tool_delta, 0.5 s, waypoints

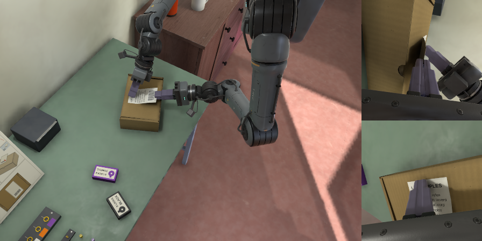R -90 964 787, -29 88 -39, 8 42 90, 0. L 12 958 782, -97 24 3, -24 -97 1, 0. Base. Camera 1830, 9 82 57, 99 -11 0

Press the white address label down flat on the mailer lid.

R498503505500500500501 L501506498500500500516 B500500500
